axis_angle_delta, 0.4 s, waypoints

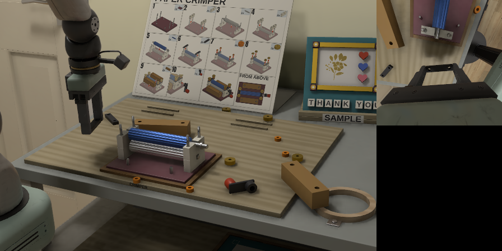R 374 -6 95, 1 0 -100, -96 -27 -1, 67. Camera -659 -831 611, 81 45 -38, 47 -88 -5

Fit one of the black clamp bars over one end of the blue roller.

position: 1.8 -7.4 3.4; rotation: 0.00 0.01 -1.00 14.5; gripper: 6.2
